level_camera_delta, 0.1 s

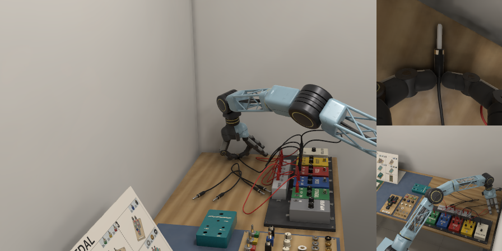R 185 714 1986, 13 97 22, 98 -16 12, 5, tips 0 -16 158, 30 118 163, 0 13 160, -30 114 166. Base. Camera 722, -1 27 96, 100 5 0

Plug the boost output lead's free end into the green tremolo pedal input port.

R500500500500500500495t500506497i500492506m500490495r500497503 B500500500
